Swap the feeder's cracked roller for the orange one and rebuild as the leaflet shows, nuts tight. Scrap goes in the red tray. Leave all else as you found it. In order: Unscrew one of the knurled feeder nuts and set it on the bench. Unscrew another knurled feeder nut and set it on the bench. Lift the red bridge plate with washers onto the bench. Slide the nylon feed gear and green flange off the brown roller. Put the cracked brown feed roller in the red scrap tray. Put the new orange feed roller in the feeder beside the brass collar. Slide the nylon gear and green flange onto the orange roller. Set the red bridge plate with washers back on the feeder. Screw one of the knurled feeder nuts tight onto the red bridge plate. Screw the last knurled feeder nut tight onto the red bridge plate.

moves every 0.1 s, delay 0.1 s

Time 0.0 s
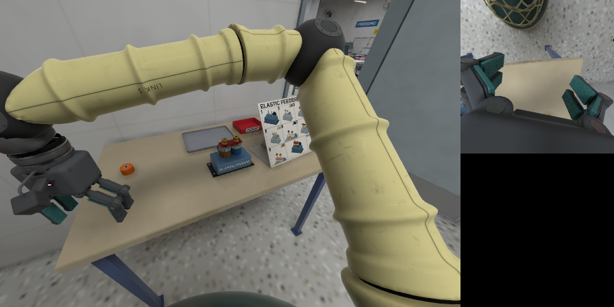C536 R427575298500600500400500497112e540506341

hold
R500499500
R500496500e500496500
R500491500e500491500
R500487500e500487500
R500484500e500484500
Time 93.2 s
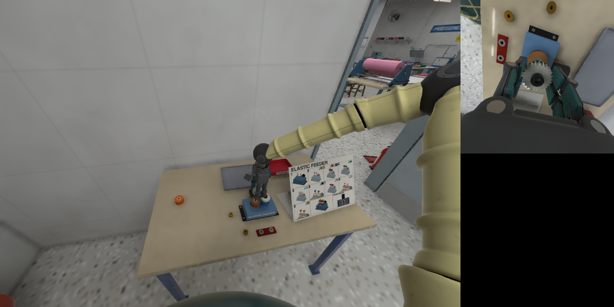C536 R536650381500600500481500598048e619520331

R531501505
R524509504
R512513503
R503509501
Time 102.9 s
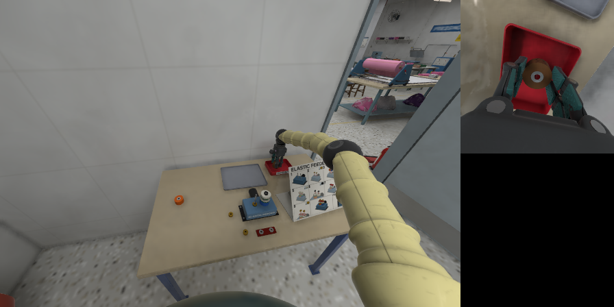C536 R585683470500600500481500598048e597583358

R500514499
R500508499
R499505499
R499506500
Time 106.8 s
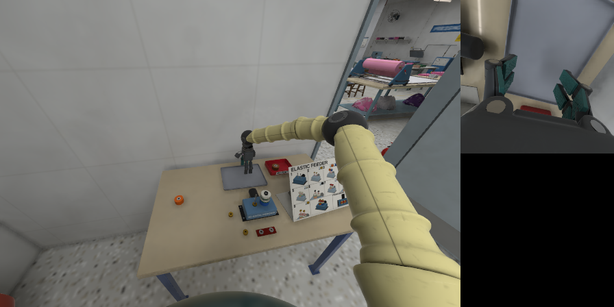C536 R521670442500600501482499598080e585555359

R448503477e471492504
R448503477e471495504
R448503478e469497504
R448504477e467497503
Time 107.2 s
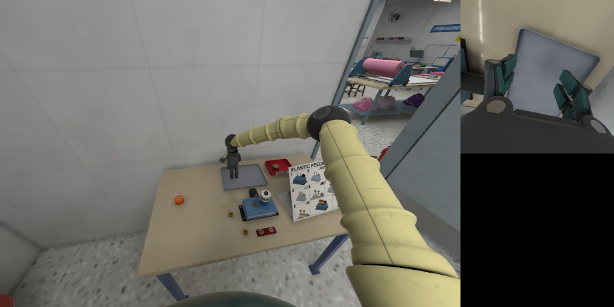C536 R498671433500600500482500598080e571552361

R448503478
R448503478
R448504478
R448505477
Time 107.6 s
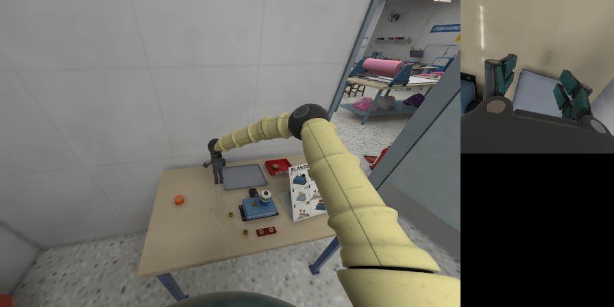C536 R475673423500600500482500598080e555552362

R449505477e462502499
R449505478e460503498
R448504478e461505497
R448505477e461505495
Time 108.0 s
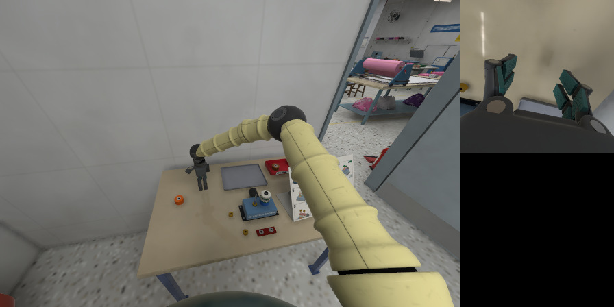C536 R452675413500600500482500598080e538554362

R449505478
R451504479
R457504481
R466504485
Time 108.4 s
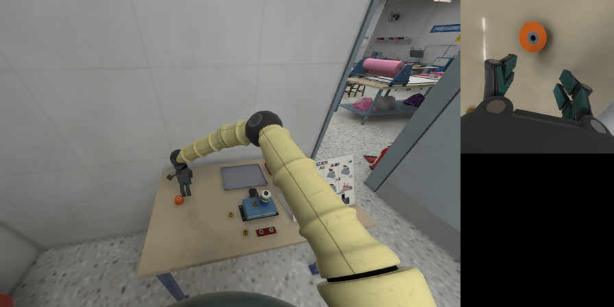C536 R430677403500600500482500598080e521558359

R477502490
R487500494
hold
R499500499
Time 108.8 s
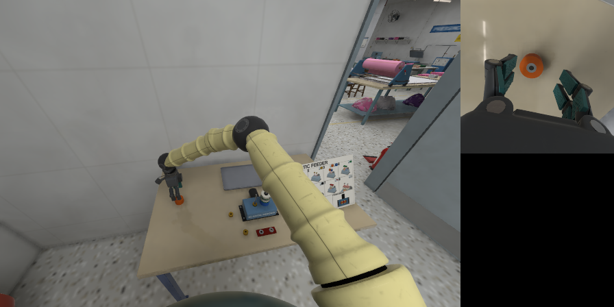C536 R421678399500600500482500598080e516560358

hold
hold
R501504499
R503509497
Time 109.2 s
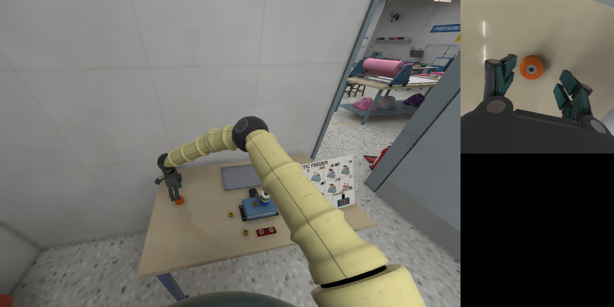C536 R421679399500600500482500598080e516560358

R504512494
R504513492
R503515494
R502516498e496505499
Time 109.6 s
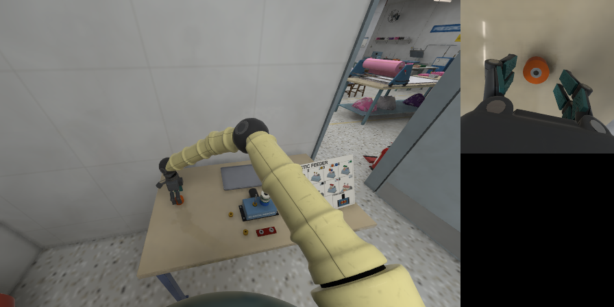C536 R422685397500600500482500598080e516563358

R500513500e495506499
R499508500
R500504499
hold
